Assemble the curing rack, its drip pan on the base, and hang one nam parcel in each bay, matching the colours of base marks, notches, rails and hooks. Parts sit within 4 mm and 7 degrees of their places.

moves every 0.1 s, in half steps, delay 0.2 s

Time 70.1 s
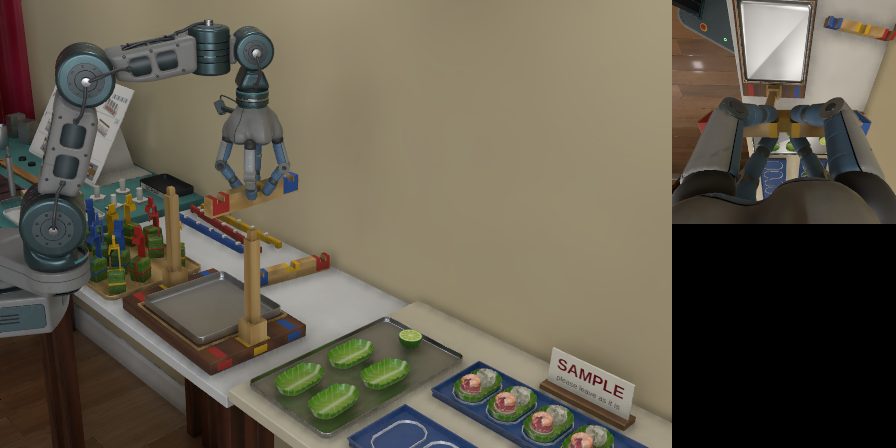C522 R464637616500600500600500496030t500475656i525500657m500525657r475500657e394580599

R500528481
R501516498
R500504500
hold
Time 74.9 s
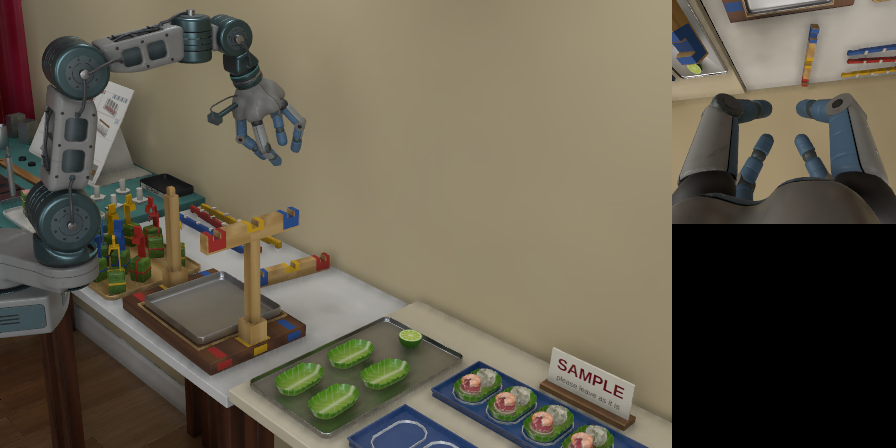C522 R474632664534591523499475597049t500466658i534500658m500535657r466500657e392579609

R514594555469434504500
R511598545471432505500
R509600537474432507500
R510602535476432508500
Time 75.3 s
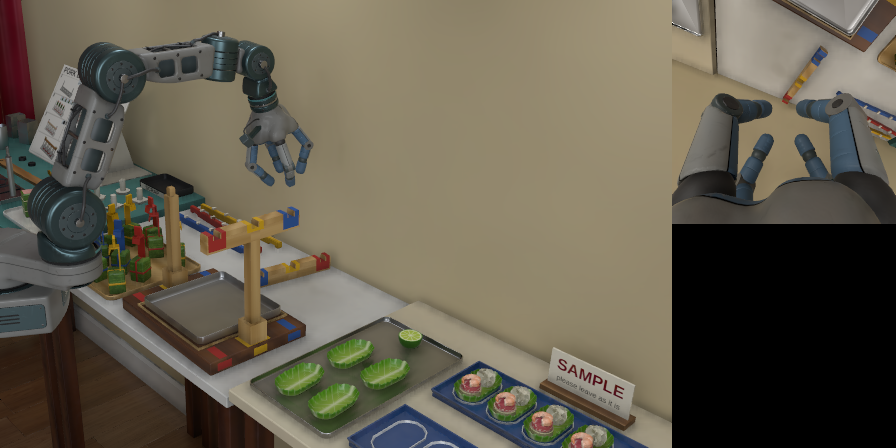C522 R477652676522596515453497588049t500466658i534500658m500535657r466500657e405584623

R510602535477432509500
R509600537481430511500
R507602536484430513500
R509602534487438513500
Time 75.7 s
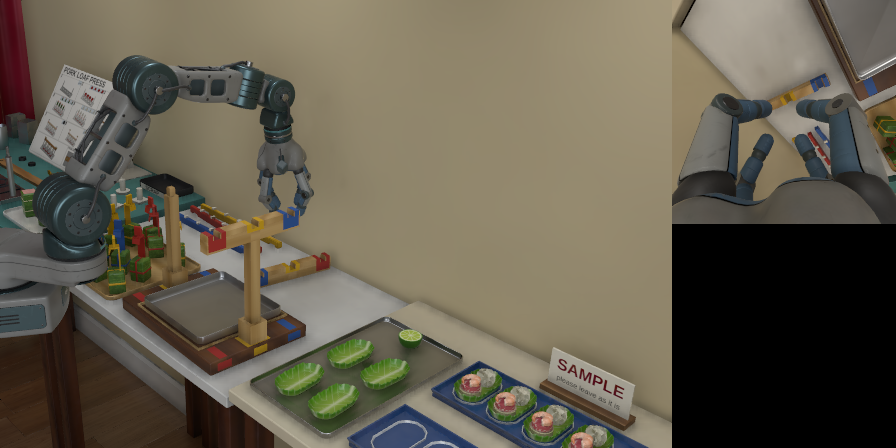C522 R478671683510599507419504559049t500466658i534500658m500535657r466500657e414591633

R509600530491450511500
R504580519495470504500
R502556508
R499526502
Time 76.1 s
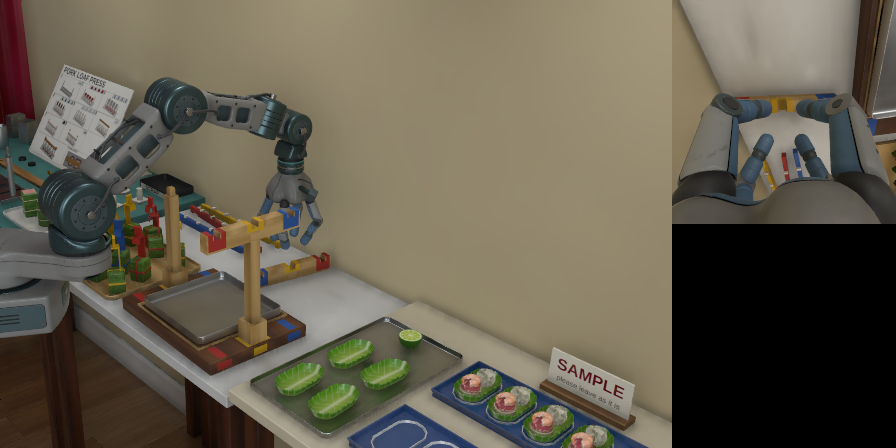C522 R479695690499600500402499519049t500466658i534500658m500535657r466500657e426606647

R500508500
hold
hold
hold
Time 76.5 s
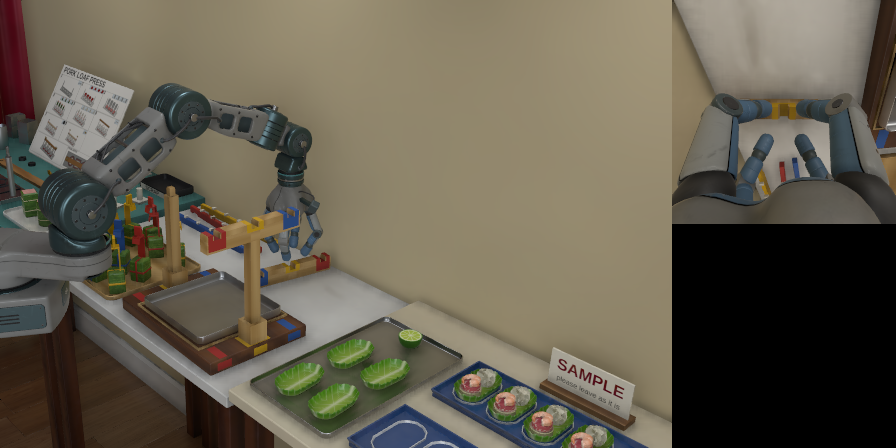C522 R479698690500600500402500519049t500466658i534500658m500535657r466500657e426607648

hold
R501522498
R501544498
R501552498e512530503
R502544501t500507500i493500500m500495500r506500500
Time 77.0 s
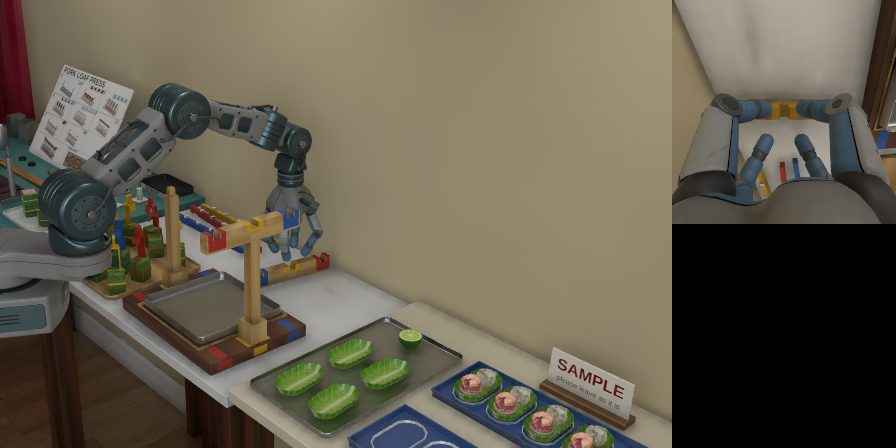C522 R479701690500600500402500519049t500466658i534500658m500535657r466500657e427609648

R500528500t500513500i487500500m500489500r512500500
R501510503500500500500t500513500i487500500m500489500r512500500
R500502500t500512499i487500499m500488500r512500500
Rt500504498i495500498m500496499r505500498
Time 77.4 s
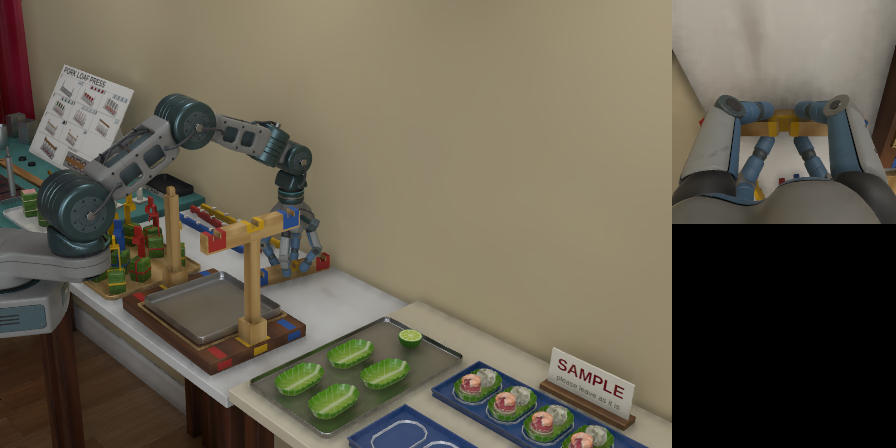C522 R480709690500600500402500519036t500474658i527500658m500529657r472500658e429613649

Rt500510494i486500492m500487493r515500492
Rt500515491i478500487m500478488r523500487
Rt500517491i476500486m500476487r526500486
Ri477500488r525500487
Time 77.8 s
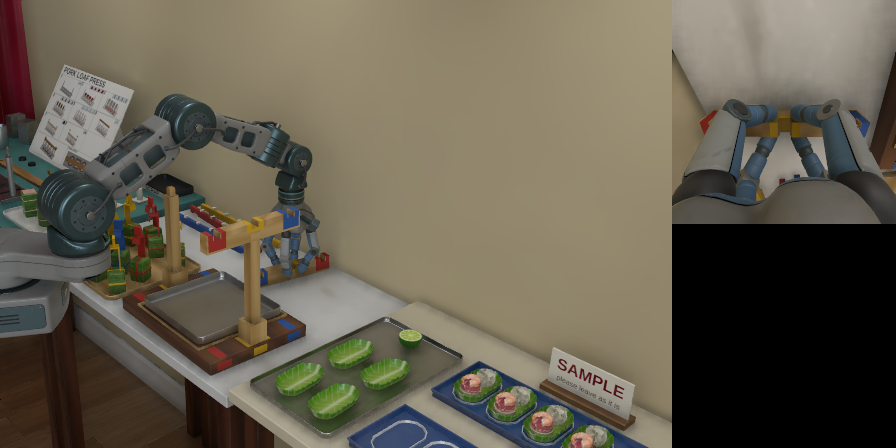C522 R480709690500600500402500519032t500476658i524500658m500527658r474500658e429613649

R500496500r524500487
R500476500
R498452499500502500500
R492424497500512500500
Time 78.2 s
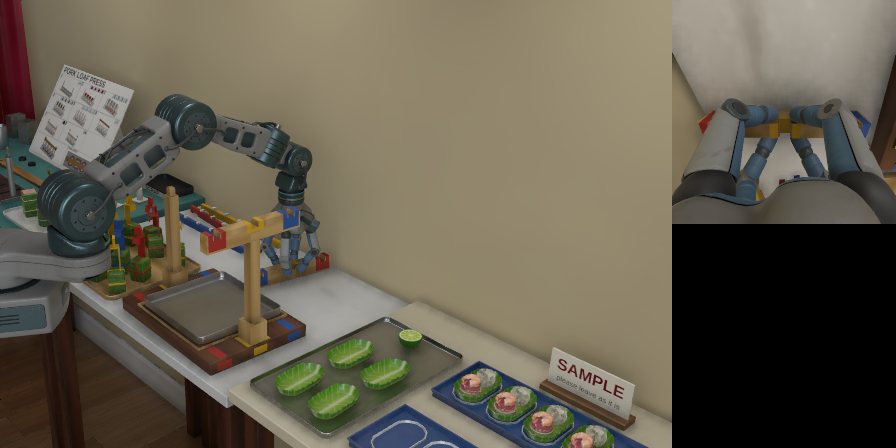C522 R480709690500600500402500519030t500477657i523500657m500526657r474500657e428612649

R486406496500526500500
R483404493500546500500
R481412492499564502500
R479418491499572502500
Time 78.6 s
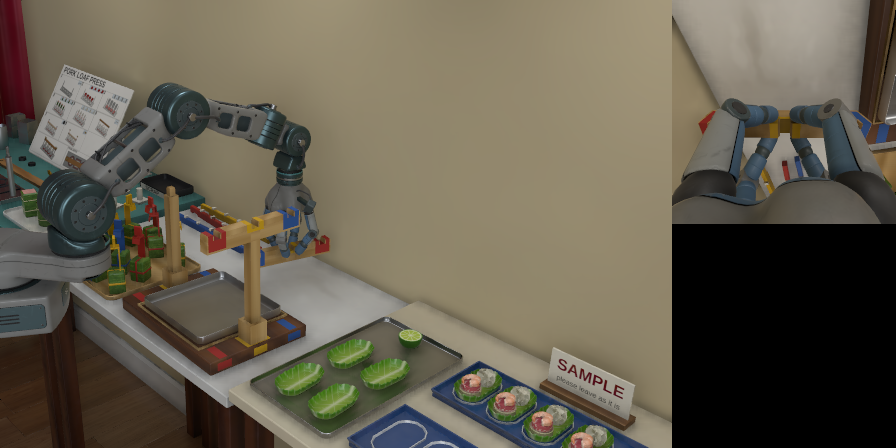C522 R478692689501600500405501532030t500477657i523500657m500526657r474500657e423603645

R479418491500574500500
R479416491500574500500
R479418491501572503500
R477420492501572503500
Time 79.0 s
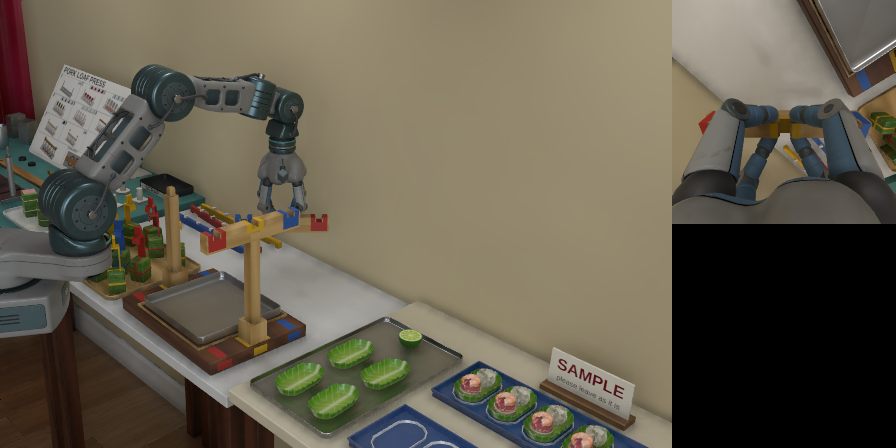C522 R473674687501600500435500576030t500477657i523500657m500526657r474500657e417594642

R473422490500574500500
R466424487500574500500t500515493m499477488
R460428484499574502500m499477488
R455434480499572502500m499477488
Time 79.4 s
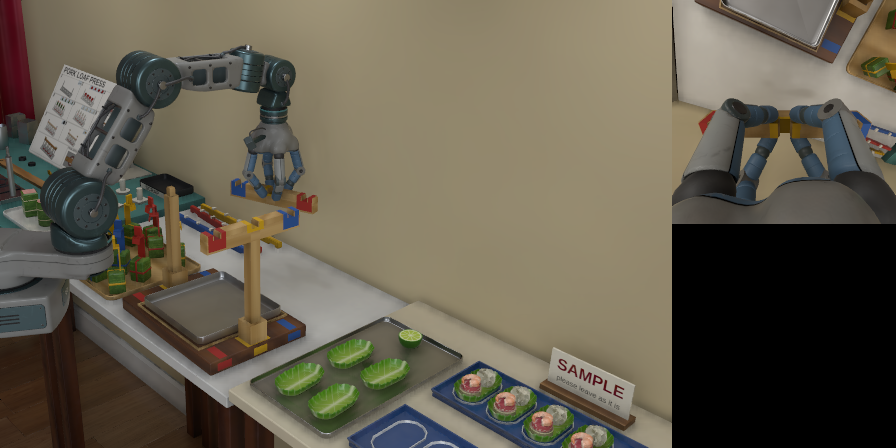C522 R468657685501600501483500599030t500477657i523500657m500526657r474500657e411588638

R447440479499572502500i478500489m499477488e460476469
R439448477499574502500m498477488
R435456472500574500500m498477488
R429466473500572500500m498477488
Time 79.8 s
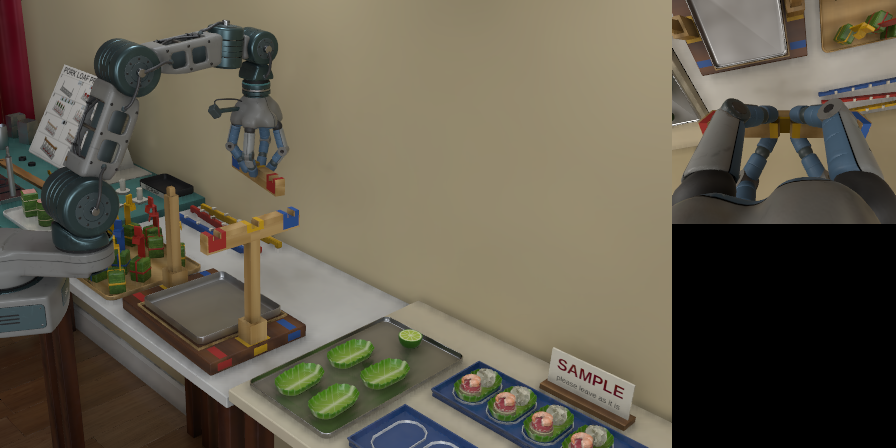C522 R458643680500600500537500593030t500477657i523500657m500526657r474500657e402582632

R425474472502572501500m498477488
R424482469501574503500m498477488
R424488467501574503500m498477488
R422494470501572503500m498477488e440496456
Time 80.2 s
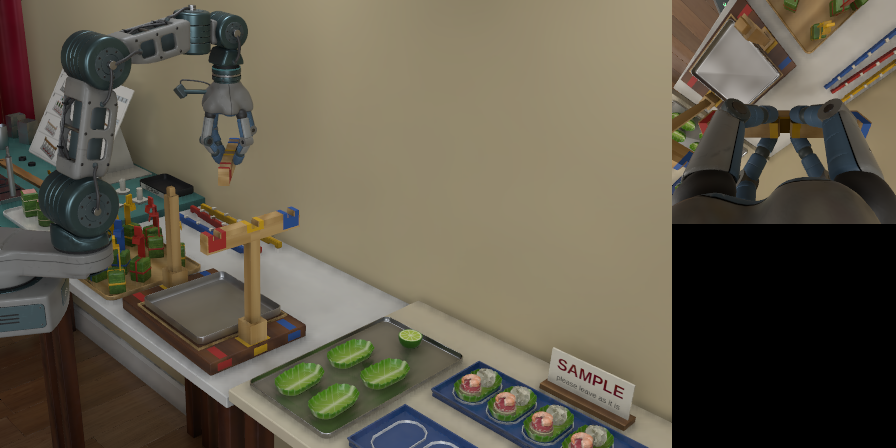C522 R445637675501600500575499566030t500477657i523500657m500526657r474500657e392578625

R422498470501570503500m498477488
R422504470499562502500m498477488
R428512472499550502500m498477488
R449524479499530502500m498477488
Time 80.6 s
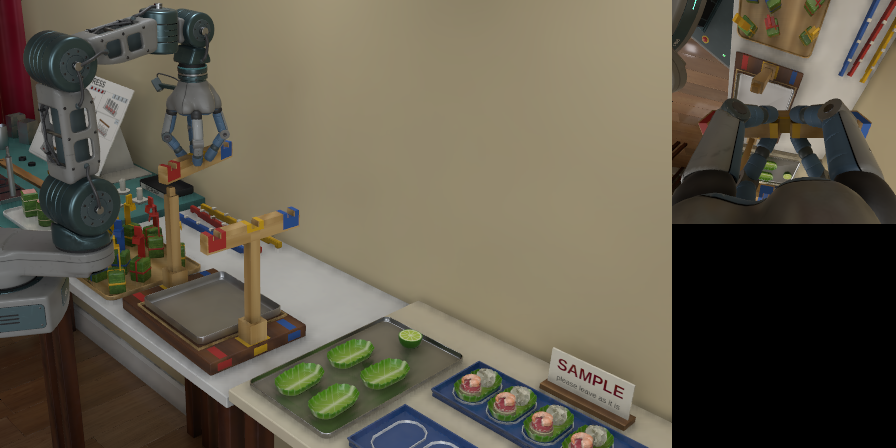C522 R426636667501600500599499512030t500477657i523500657m500526657r474500657e377578611

R475530491m498477488
R492522497m498477488
Rm498477488
Rm497477488
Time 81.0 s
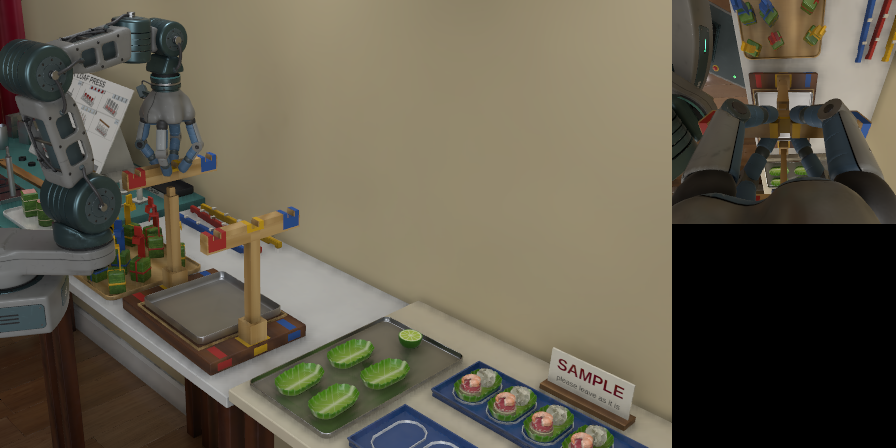C522 R417641663500600500600500494030t500477657i523500657m500526657r474500657e373580606

Rm497477488
Rm497477487
R500502500m497477487
R500504500m497477488
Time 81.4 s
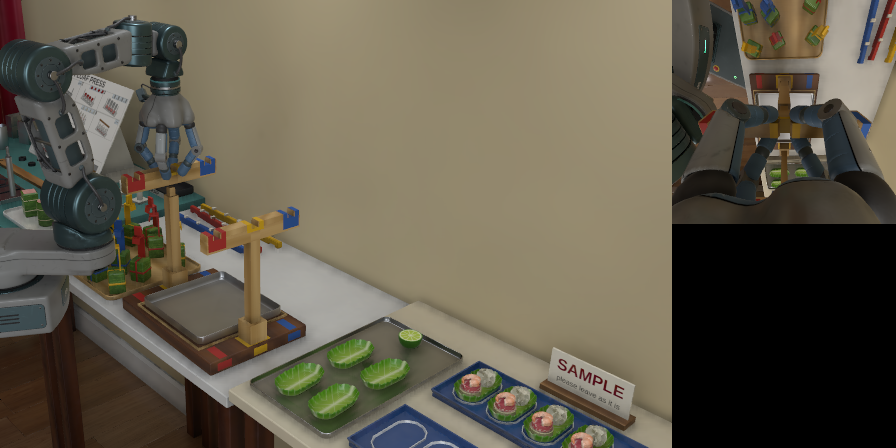C522 R417642662500600500600500494030t500477657i523500657m500526657r474500657e373579606

R501508498m497477488
R501510498500498500500m497477488
R500516500m497477488
R500520500m497477488
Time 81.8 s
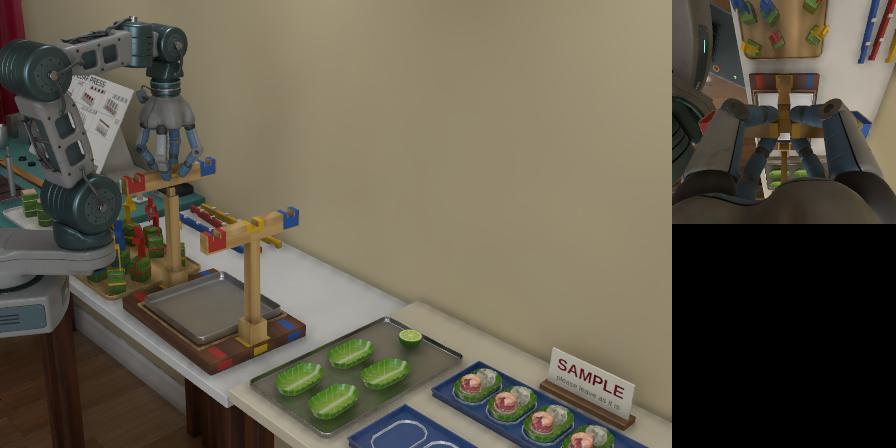C522 R417643662500600500600500494030t500477657i523500657m500526657r474500657e373579606

R500524500m497477488
R498524499m497477488
R500514500m497477488
R500504500t499515493m497477488
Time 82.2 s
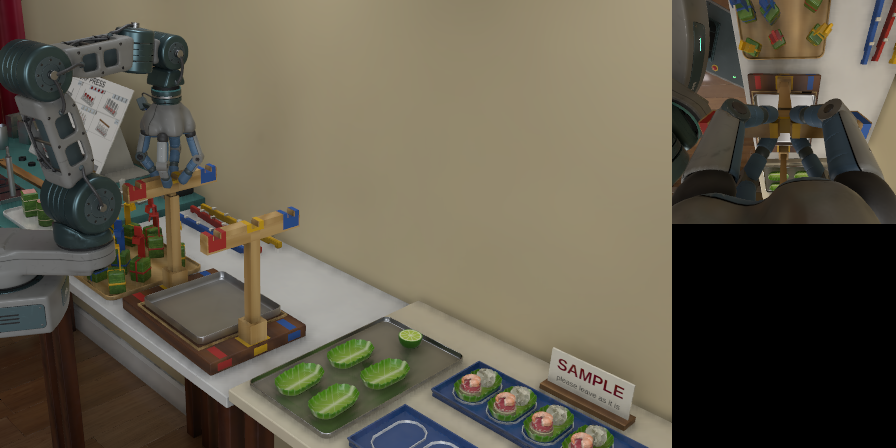C522 R417648662500600500600500495030t500477657i523500657m500526657r474500657e373579606

Rt499515493m497477488
Rt499515493m497477488
Rt500511495i484500492m497482492r519500491
Rt500504499i494500498m499494498r507500498
Rt500499500i501500500m500501500r499500500
Rt500497500i503500500m500503500r497500500
Rt500495500i505500500m500505500r495500500
Rt500489500i512500500m500511500r490500500
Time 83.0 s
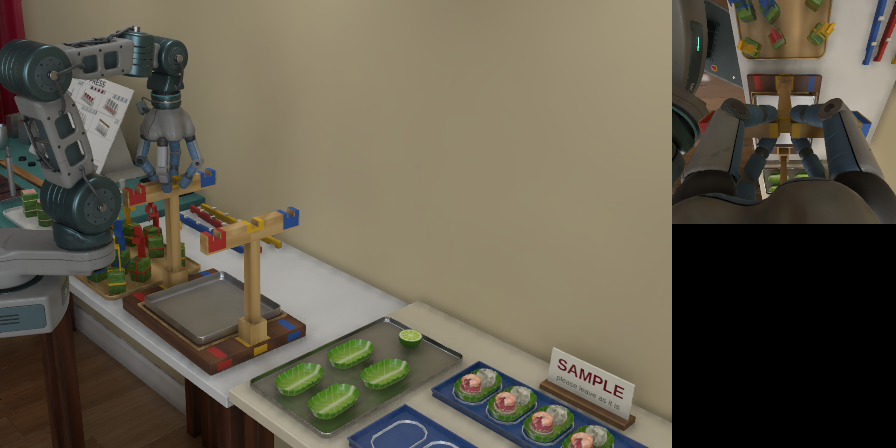C522 R417649662500600500600500495034t500475658i525500658m500528657r472500658e373579606

Rt500488500i512500500m500512500r489500500
Rt500493500i507500500m500505500r495500500
Rt500499500m500499500
Ri499500500r502500500
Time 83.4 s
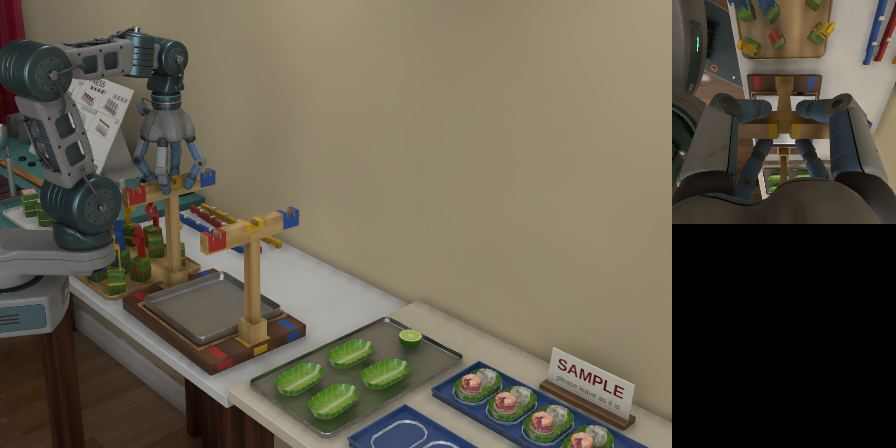C522 R417649662500600500600500495057t500463658i537500658m500539657r462500658e373579606

hold
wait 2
R500478500
R500454500501500498500
R499442502504500498500
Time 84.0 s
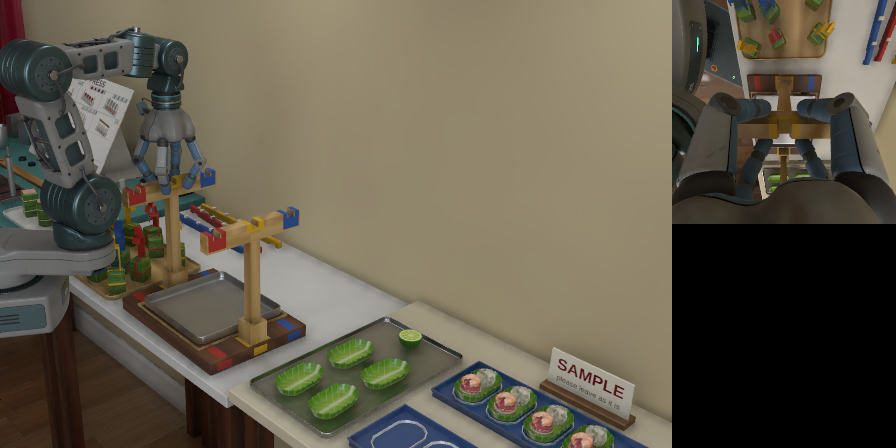C522 R417648662500600500600500495051t500465658i536500658m500535657r464500658e373579606

R499438504506500494500
R503436507506500494500e479508510
R503436521507498493500t500505500i495500500m500492500r505500500e481506526
R508436558509492489500m500491500
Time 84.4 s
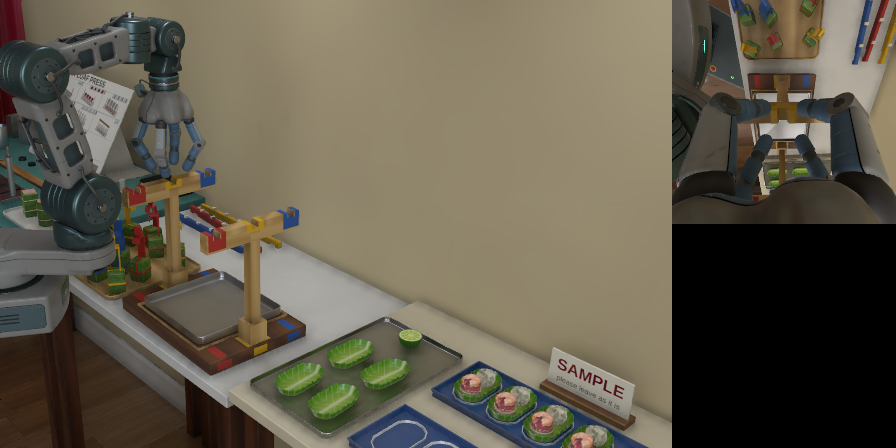C522 R417636663503600504600497495051t500465658i536500658m500535657r464500658e370580606

R516444592512482489500t500505500i495500500m500496500r505500500
R522462615511466490500t500505500i495500500m500496500r505500500
R525484626508452491500t500505500i495500500r505500500
R524504631507448490500t500503499i496500499m500496499r504500499e576488559
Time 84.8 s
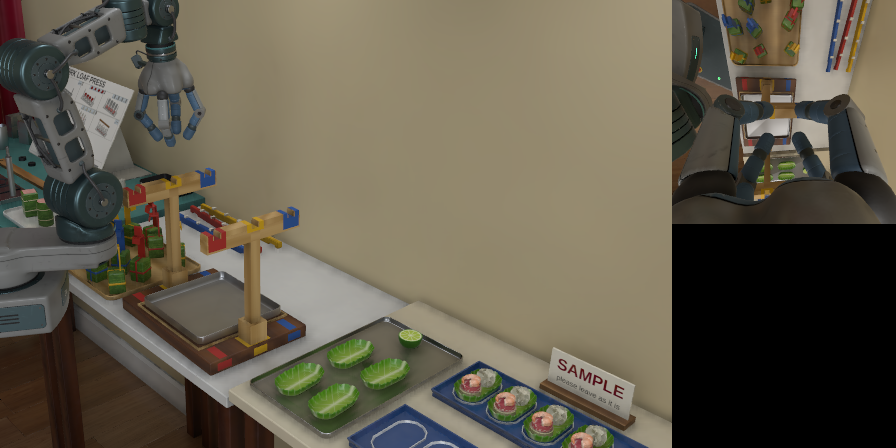C522 R419623677509599512600491504040t500470658i531500658m500529657r469500658e375579615

R521522631508446488500t500501500i498500500m500499500r501500500e568498564
R518546622508446488500t500504499i494500498m500495498r506500498
R516566614505446489500t500509497i487500495m500488495r513500495
R515588601497446491500t500501500i498500500m500499500r501500500
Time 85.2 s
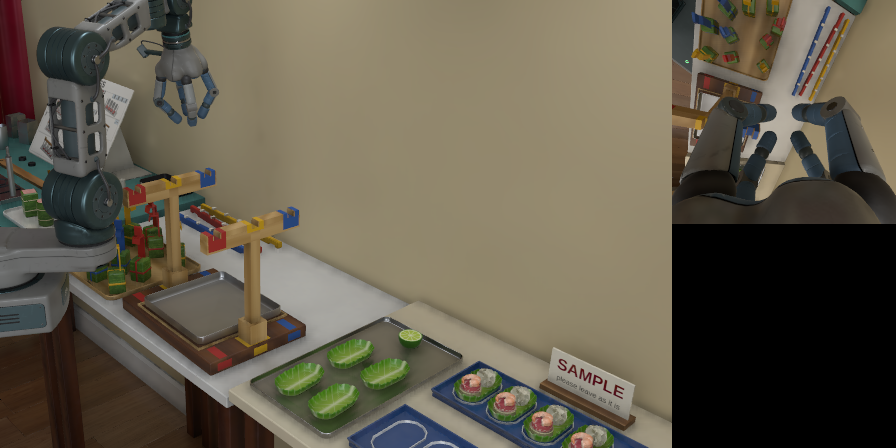C522 R424624705509598519590483540033t500473657i527500657m500526657r473500657e388578631

R516604585490448493500t500497501i503500502m500503502
R513618568486448496500i507500503
R510626554483446496500
R508630546485446497500
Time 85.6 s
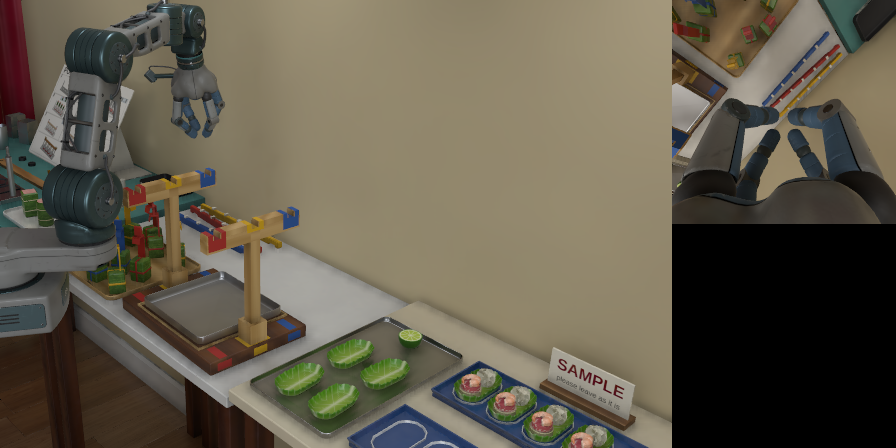C522 R426644725507598518567482572028t500476657i523500657m500523656r476500656e393582649

R508630543486446500500
R509630542486446500500
R507630540487448501500
R505630539489454502500
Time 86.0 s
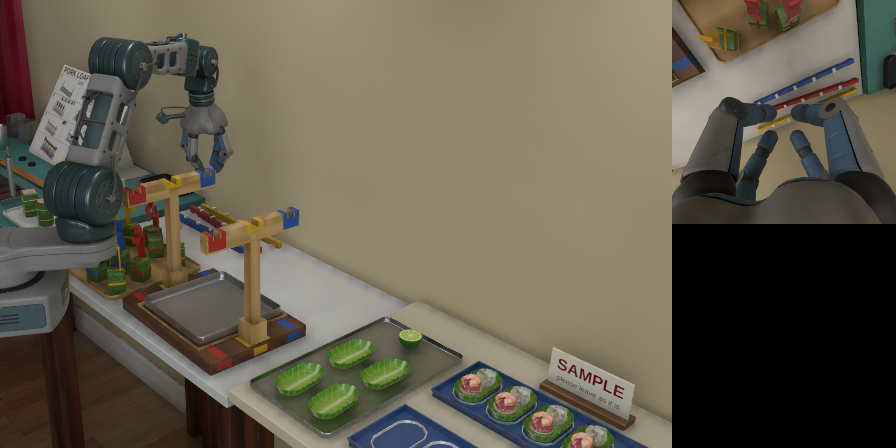C522 R427667733503600509539490592032t500474657i526500658m500525657r475500657e397589662

R507622533491462503500
R504596519494478501500e515556543
R500562507e508536517
R500528500
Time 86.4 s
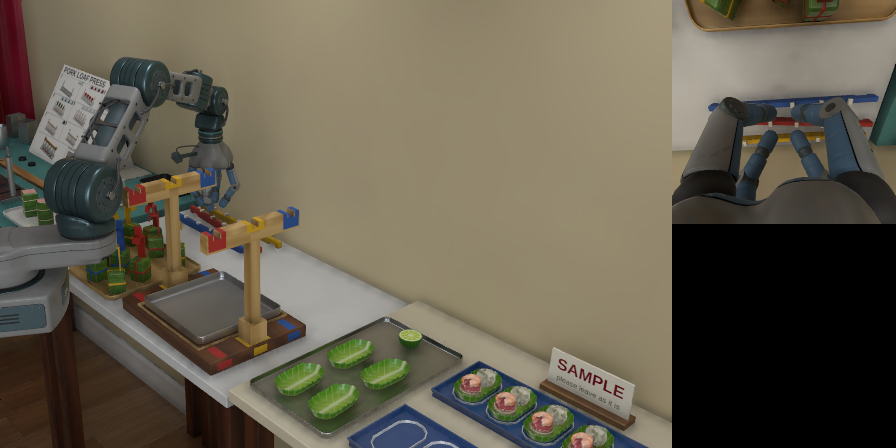C522 R428696742499600500504500600032t500474657i526500658m500525657r475500657e403605681

hold
hold
hold
R495522504
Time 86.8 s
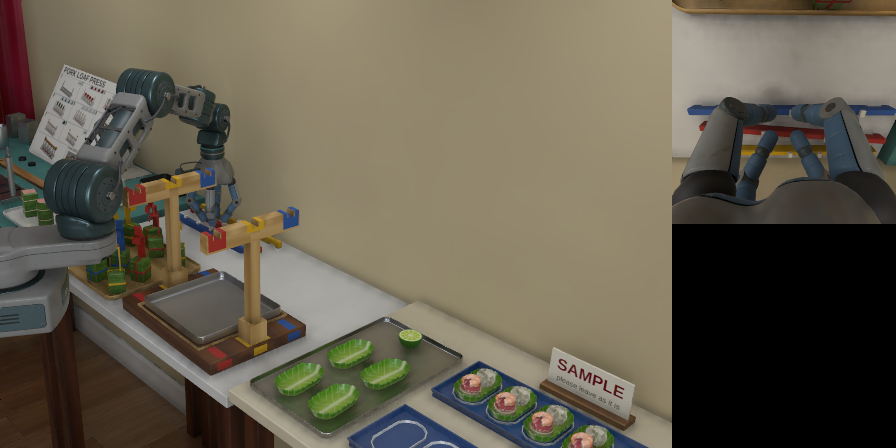C522 R429702743500600500503500600032t500474657i526500658m500525657r475500657e403607682

R491544511
R490552512
R492544509t500506500i495500500m500495500r505500501
R495528504t500510500r509500501
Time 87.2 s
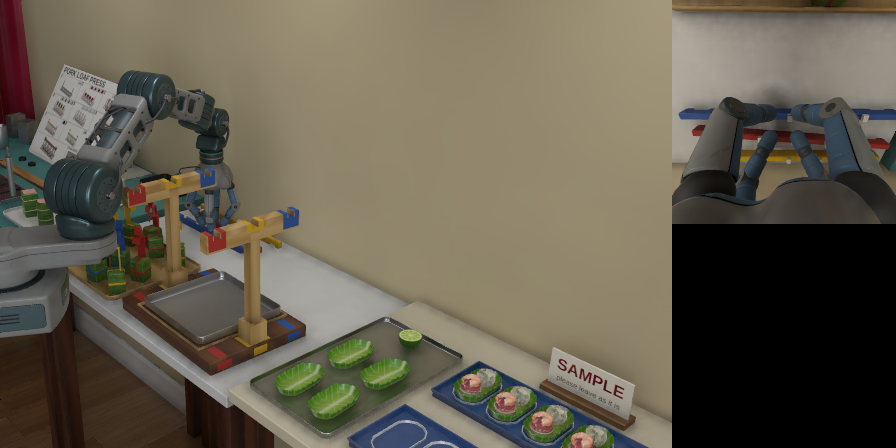C522 R427706744500600500503500600032t500474657i526500658m500525657r475500657e403610684

Rt500505500i495500500m500495500r504500500
R500502500t500505500i495500500m500495500r506500500
Rt500499500i495500500m500495500r500500499
Rt500504498i496500498m500496498r507500497
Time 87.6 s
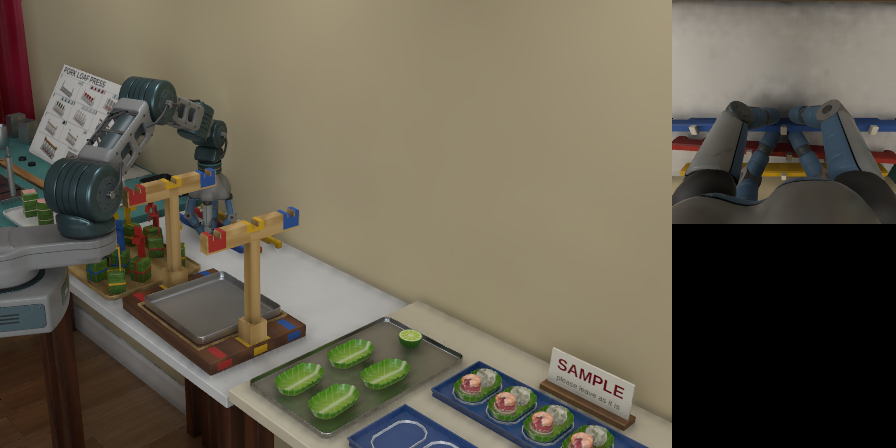C522 R426713745500600500503500600022t500480658i521500658m500521658r479500658e403613686

Rt500508496i490500494m500490494r513500494
Rt500513493i484500490m500484490r520500490
Ri483500491m500483491
R500496500
